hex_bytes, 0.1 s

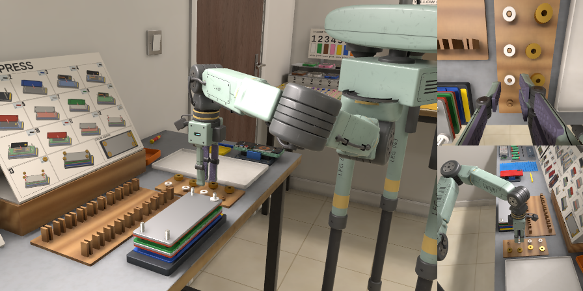R -22 396 973, 0 100 0, 46 0 89, 29. Base. Camera 1306, 1 31 95, 100 -3 0

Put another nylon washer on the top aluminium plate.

8027FD84D800800800C2D800800800
